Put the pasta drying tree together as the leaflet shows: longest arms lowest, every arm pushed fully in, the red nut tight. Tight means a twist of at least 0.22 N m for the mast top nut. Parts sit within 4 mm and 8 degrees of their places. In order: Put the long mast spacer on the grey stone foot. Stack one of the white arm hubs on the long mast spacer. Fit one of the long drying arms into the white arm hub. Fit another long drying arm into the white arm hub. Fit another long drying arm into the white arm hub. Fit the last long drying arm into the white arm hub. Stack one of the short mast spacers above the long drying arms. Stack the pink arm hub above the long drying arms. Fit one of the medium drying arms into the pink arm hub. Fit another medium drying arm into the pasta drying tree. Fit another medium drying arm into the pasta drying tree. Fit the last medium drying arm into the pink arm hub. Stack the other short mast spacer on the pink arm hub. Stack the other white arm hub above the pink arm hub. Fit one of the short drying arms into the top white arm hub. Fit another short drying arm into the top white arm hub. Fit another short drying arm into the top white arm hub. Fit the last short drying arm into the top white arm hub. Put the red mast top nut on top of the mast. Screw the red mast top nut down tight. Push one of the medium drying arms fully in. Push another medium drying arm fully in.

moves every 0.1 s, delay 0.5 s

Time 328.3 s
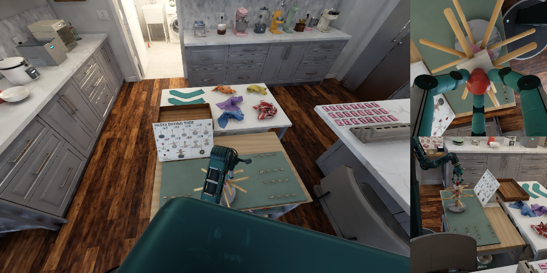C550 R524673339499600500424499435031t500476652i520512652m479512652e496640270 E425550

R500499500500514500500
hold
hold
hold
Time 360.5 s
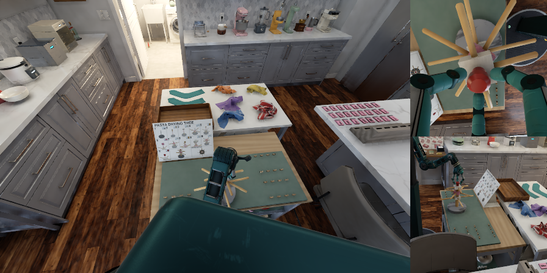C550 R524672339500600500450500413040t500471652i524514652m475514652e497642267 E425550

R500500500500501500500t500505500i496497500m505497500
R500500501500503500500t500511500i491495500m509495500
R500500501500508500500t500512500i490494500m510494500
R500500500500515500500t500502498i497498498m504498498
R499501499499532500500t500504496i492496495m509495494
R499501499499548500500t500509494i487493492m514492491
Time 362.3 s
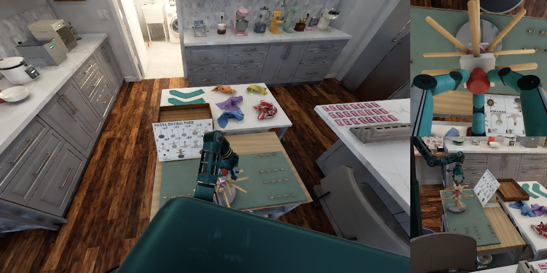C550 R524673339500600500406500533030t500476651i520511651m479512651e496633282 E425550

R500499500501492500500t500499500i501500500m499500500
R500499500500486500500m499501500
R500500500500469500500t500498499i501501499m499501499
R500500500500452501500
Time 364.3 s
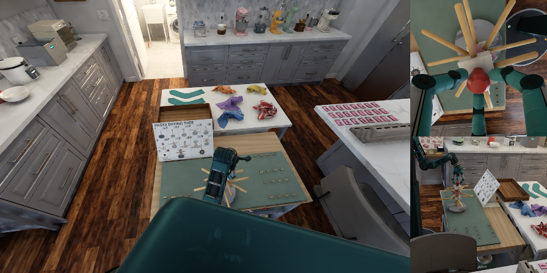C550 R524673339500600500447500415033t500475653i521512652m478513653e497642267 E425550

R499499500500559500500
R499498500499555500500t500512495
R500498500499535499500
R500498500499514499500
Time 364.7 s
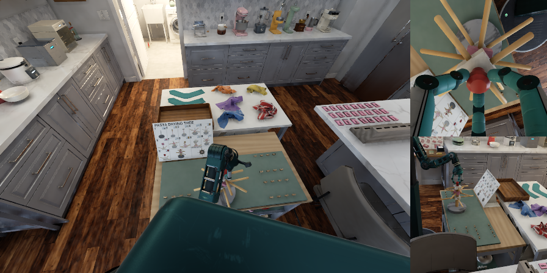C550 R524673339499600500412499452031t500476652i520512652m479512652e495639272 E425550

R500498500t500508497i491495496m510494496
Rt500510496i489494495m512493494
Rt500511495i487493494m514492493
Rt500513495i485492493m516491492
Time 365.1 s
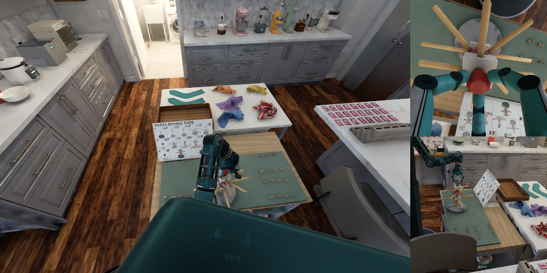C550 R524673339499600500404499529030t500477652i520511651m479512652e496634282 E425550

R500498501
hold
hold
R500498501501498501500t500506498i492496497m508495497
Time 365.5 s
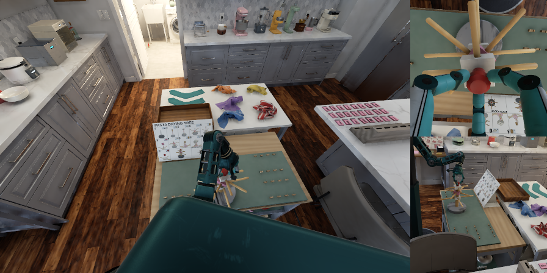C550 R524673339500600500406500534031t500477652i520512651m479512652e496633283 E425550

R500498501501496501500t500500499i499500500m501500500
R500498501500493500500t500499500i501500500m499500500
R500498501500486500500t500499500i501501500m499501500
R500500500500469500500t500498500i501500499m498501500
R500501499500452500500i501500499m498501500
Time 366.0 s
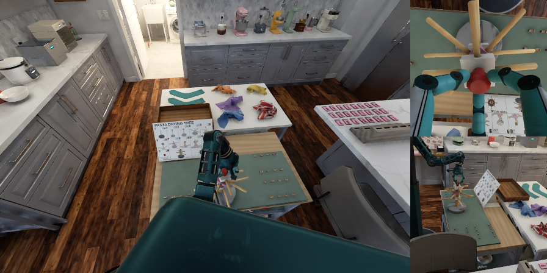C550 R524673339500600499406500533031t500477652i520512652m479512652e496633283 E425550

R500500498500443500500t500498500
R500500498501441500500t500499500
R500500499501440500500t500499500
R500500500501444500500t500499500i501500500m499501500
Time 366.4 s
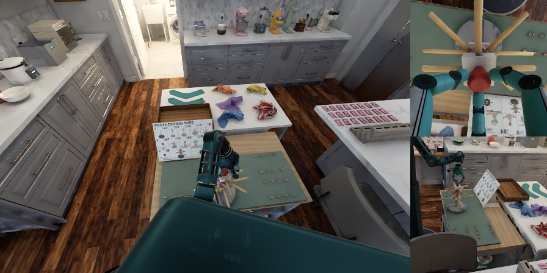C550 R524672340499600500402499518035t500475652i523513653m478513652e496635280 E425550

R501500500501464500500
Rt500499500
R500501500500498500500i501501501
hold
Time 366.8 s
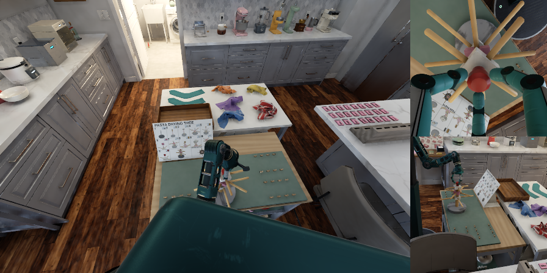C550 R524672339500600500419499442038t500473652i523514652m477513652e496641269 E425550

Rt500503500i499499500m502499500
R500500499500502500500t500508500i493496500m506496500
R500500499500505500500t500512500i490494500m509495500
R500500499499509500500t500505500i495497500m504497500
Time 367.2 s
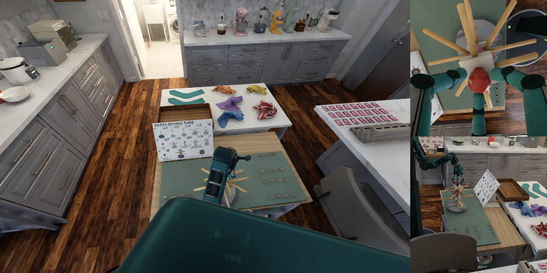C550 R524672339500600500451500413040t500472652i524514652m476514652e497642267 E425550

R500500500499515500500t500504497i494496496m507496496
R499501500499531501500t500511493i485491490m516491490
R499501499500548500500t500518490i477487485m523486485
R500499500500557500500i478488487m522487487
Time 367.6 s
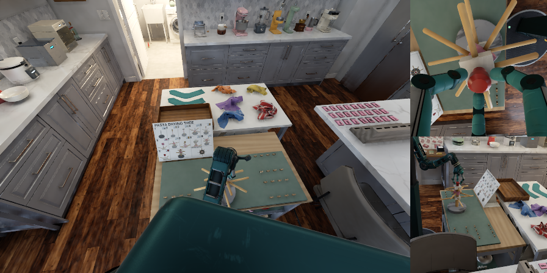C550 R524672339500600500449500414033t500476653i522513653m478513652e497642267 E425550

R500499500500559500500t500517492m521488488
R499499500500559500500i479488488
R499498500500555499500
R500498500499536499500
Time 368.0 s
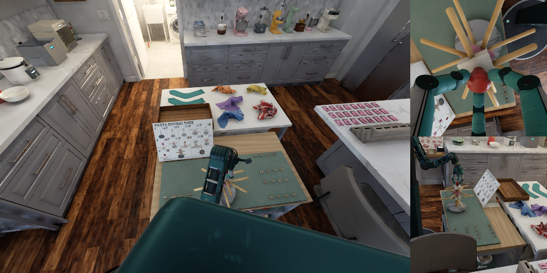C550 R524673339499600499424499435031t500477652i521512652m480512652e496640270 E425550

hold
hold
hold
R500498500500499500500t500509496i489494495m511493495
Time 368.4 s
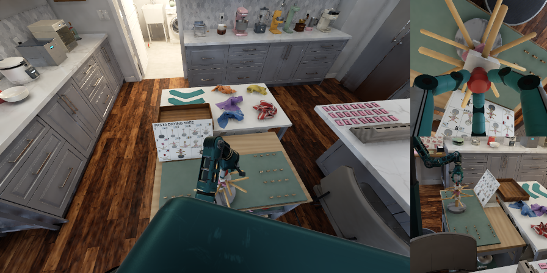C550 R524673339499600501401499512030t500477652i520512651m480512651e496635281 E425550

R500499500500496500500t500500499i499500500m501500500
R499499500500493500500t500499500i501500500m499500500
R499499500500487501500t500499500i501500500m499501500
R500500500500470501500t500498500i501501500m498501500
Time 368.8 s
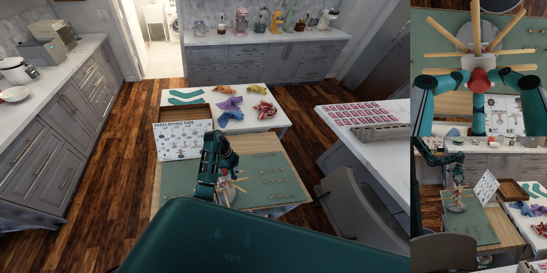C550 R524673339500600500406500533030t500477652i520512651m480512651e496633283 E425550

R500500500500453500500
R500500499501444500500
R500500499501443500500i500500499
R500500499501443500500
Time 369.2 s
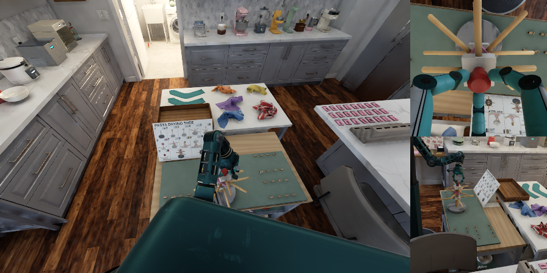C550 R524672339500600500403500526034t500475652i522513652m478512652e496634282 E425550

R500500499500446500500t500499500i501500500
R501500500501465499500m499501500
R501500501501486500500
Rt500499500i501501500
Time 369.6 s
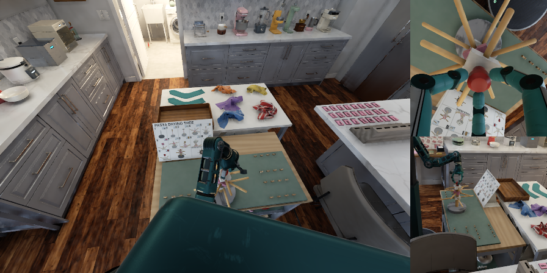C550 R524672339499600499408499461037t500474652i523513652m477513652e496640272 E425550

hold
R500500499t500499501
Rt500499501i501500501
R500501498
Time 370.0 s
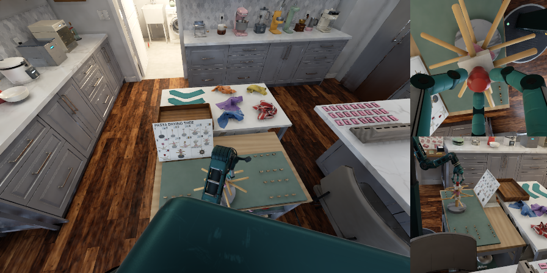C550 R524672340500600500447500415038t500473652i524514652m476514652e497642267 E425550

Rm499500500
R500501499
hold
hold
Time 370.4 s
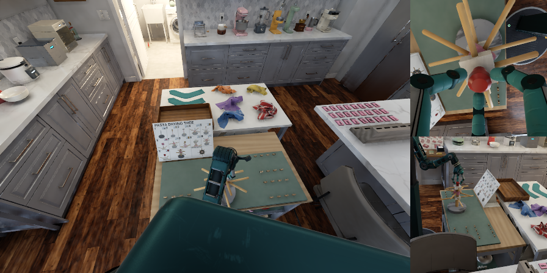C550 R524672339500600500448500415040t500472652i525514652m476514652e497641267 E425550

R500500500500502499500t500506500i494497500m504498501
R500500500500504499500t500512500i490494500m509495501
R500500500500508500500t500512500i489494500m510494500
R500500500500515500500t500503498i496498498m504498498
R499501499500531500500t500508494i488493492m512493492
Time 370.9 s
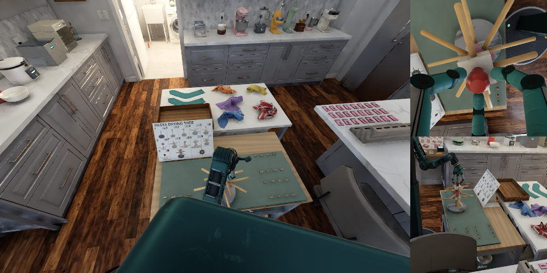C550 R524673339499600500448500415041t500471653i525515653m475514652e497642267 E425550

R499501499499547500500t500515491i480488487m521488487
R500499500500555500500t500519490i478487486m523487486
R500499501500557500500i480488488
R501499501500558500500
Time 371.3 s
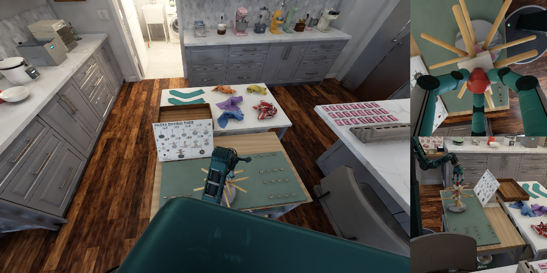C550 R525672339500600500440500420032t500477655i521512655m478513655e497641267 E425550

R501498500500554500500
R501498500499535499500m521487488
R501498500499515499500
hold
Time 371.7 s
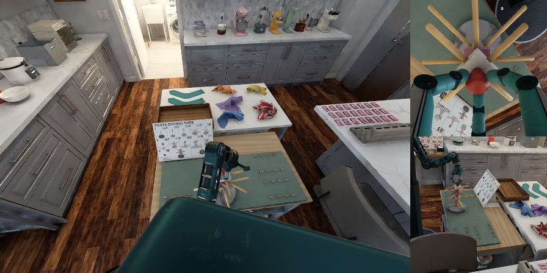C550 R524673339499600500404499472030t500476652i519511652m479512652e495638275 E425550

hold
R502498500500498501500t500515494i485491492m516490492
R502498500500496500500t500505499i495497498m506496498
R502498500501493500500t500499500i501500500m499500500
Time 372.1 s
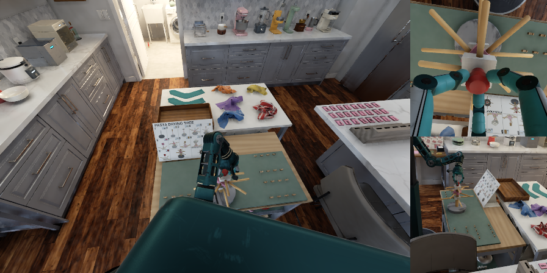C550 R524673339500600499405500532030t500476652i519511652m480512652e496633282 E425550

R501498500501488500500t500499500
R501499500500475500500t500498499i501501499m499501499
R501500499500461500500t500498499i501500499m498501499
R500501499500455500500t500498500m498501500
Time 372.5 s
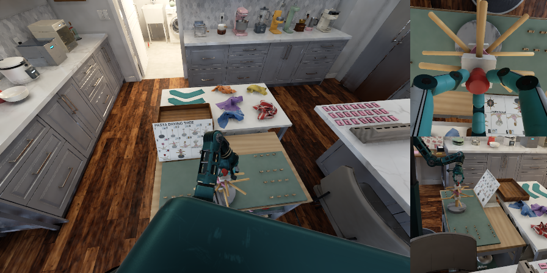C550 R524673339500600499405500531030t500476652i519511652m479512652e496633282 E425550

R500500499500457500500t500499500m498501500
R500500500500472500500
R500500500i502501500
Rt500499500
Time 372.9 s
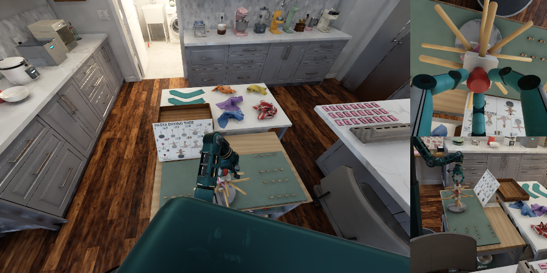C550 R524673339500600500401500513035t500474652i522513652m478513652e495635280 E425550

R500500500501500500500i503502501
Rt500499501i502501501m500500501
hold
hold
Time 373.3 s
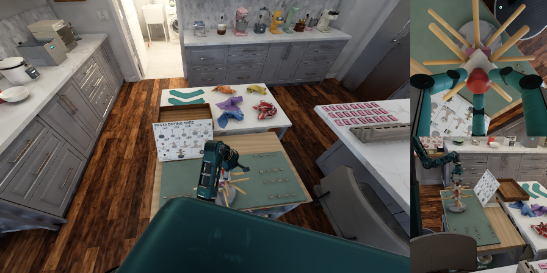C550 R525673339500600499410500457038t500472652i522513652m476514652e495639272 E425550

hold
R499500501
hold
hold
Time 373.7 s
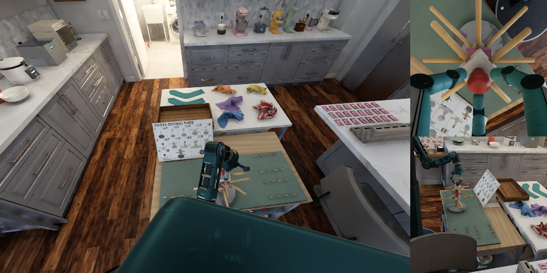C550 R524673339500600500410500457041t500471652i525514652m475514652e495640271 E425550

hold
hold
hold
R500500500500502501500t500503500i498499500m503499500
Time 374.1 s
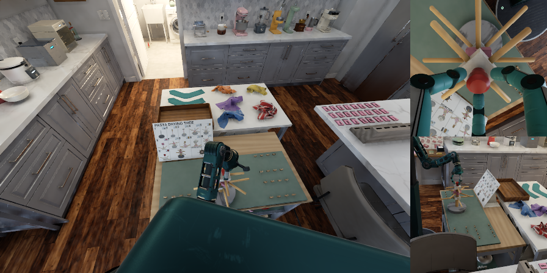C550 R524673339500600500410500457041t500471653i525514652m475514653e495640272 E425550

R500500500500505501500t500509500i493496500m507496500
R500500501500509500500t500512500i490494500m510494500
R500500500499514500500t500503499i497498499m504498499
R500500500499526500500t500508495i489494494m512493493
R499501499500538500500t500515491i480488487m521488487
R500500500500544500500t500519490i477487486m525486485
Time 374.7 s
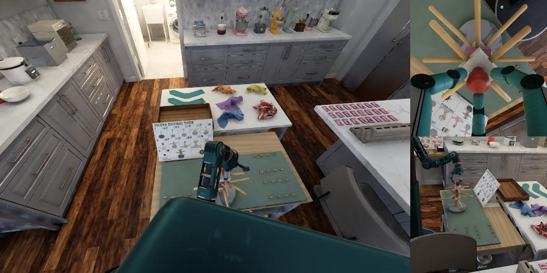C550 R524673339499600500408500460036t500474653i523513653m478513653e495639272 E425550

R500499500500542500500m523487486
R501498500500528500500i479488488
hold
hold
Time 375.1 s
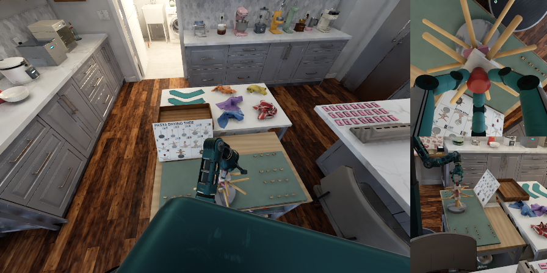C550 R524673339499600500400499493030t500476652i520512652m480512652e495637277 E425550

hold
R500499500500499500500t500510496i489493495m512493494
R500499500500498500500t500501500i499500500m501500500
R500499500500497500500t500499500i501500500m499500500
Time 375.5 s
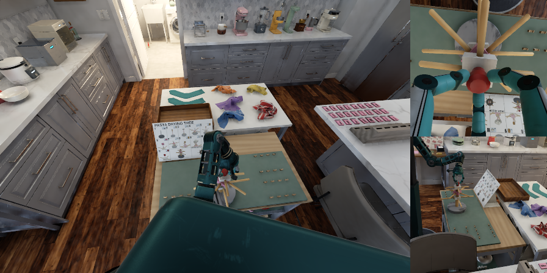C550 R524673339499600500406499533030t500476652i520511651m480511652e496633282 E425550

R500497500500497500500t500499500i501501500m499501500
R500490500500495500500t500498499i501501499m499501499
R501482499500492500500t500498499i502501499m498501499
R503478496500488501500t500491500i507504500m492505500
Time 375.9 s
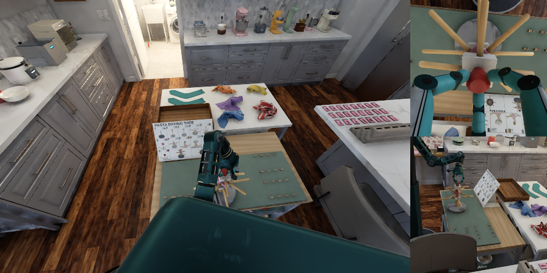C550 R524673339500600500405500531031t500476652i520512652m480512652e496633282 E425550

R506478492500485501500t500486501i512507501m487507501
R513479484500481501500t500483501i515509501m484509501
R519479477500478501500t500482500i517510500m484509500
R523480474500478500500t500482500i517510500m483510500
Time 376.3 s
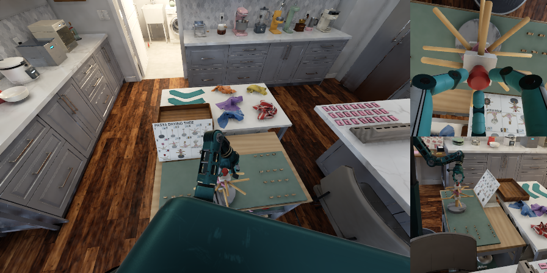C550 R524669339500600500403500524036t500473652i522513651m478513652e496633282 E425550

R522482475500480499500
R517487480500484499500
R512491486500489499500
R506496493499494499500
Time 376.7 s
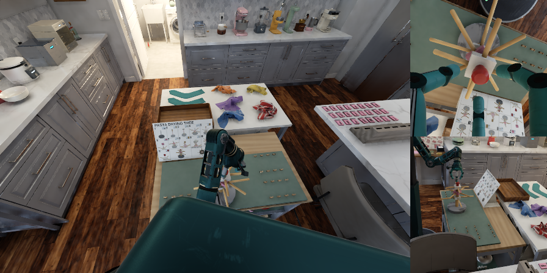C550 R529660333498600500400498498071t500455653i537522653m462522653e499636278 E425550

hold
hold
hold
hold
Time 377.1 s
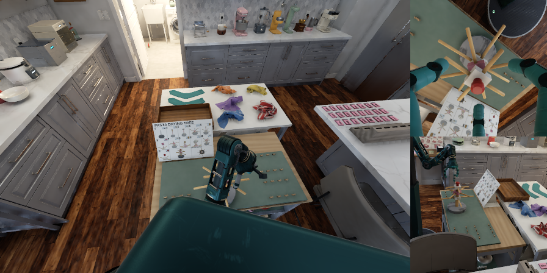C550 R536654325499600500403499474097t500443653i549528652m451528653e502638273 E425550

hold
hold
hold
hold
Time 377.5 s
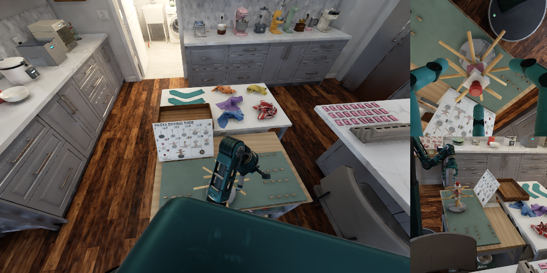C550 R537654325500600499404499473098t500443653i549528652m450529653e502638273 E425550

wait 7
R493501507501501500500t500503500i497498500m502499500
R485502516t500509500i492495500m507496500
R477505526502502501500t500512500i489494500m510494500
R473511531502502501500t500511500i490494500m510494500
R476522528501502500500t500512500i490494500m510494500
R483532520499502499500t500512500i490494500m511494500
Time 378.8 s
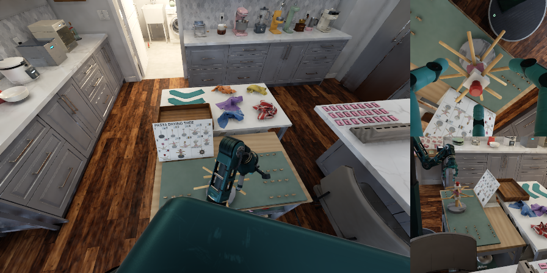C550 R536654325500600500404500473097t500443653i549528652m451529653e501638273 E425550

R491533509t500512500i490494500m511494500
R497528502t500504499i496498499m505497499
R500521499t500510497i488493496m512493496
R500515499500500500500t500502500i498499500m503498500
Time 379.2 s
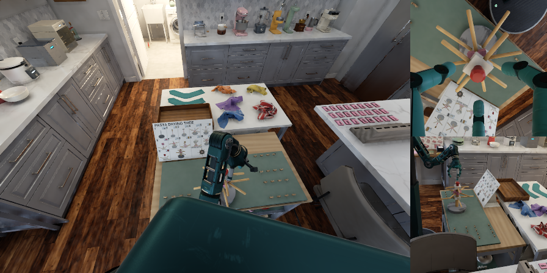C550 R527659337499600501403499475070t500457653i537522652m462522653e497636277 E425550

R500508500t500507499i493496498m508495498
Rt500497501i503502502m498501502
Rm498501501
hold
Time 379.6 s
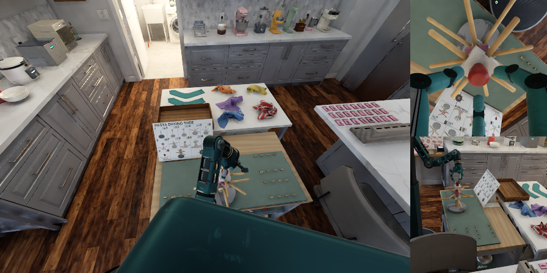C550 R524671339500600500403500477048t500468652i528516651m472516652e495638275 E425550

hold
Rm499501500
hold
hold
